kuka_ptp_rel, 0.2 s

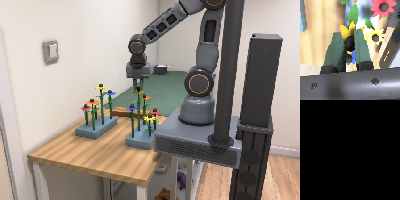R joints -10 -13 140 -15 51 90, 324 7 249, 7 -20 -98, -94 -33 0, 16. Torso joints 534. Base. Camera -130 997 544, 36 -88 -31, -93 -38 1

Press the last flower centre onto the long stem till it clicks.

PTP_REL {A1 -0.04, A2 0.53, A3 0.32, A4 -0.19, A5 -0.81, A6 0.34}
GRIP(0.0)
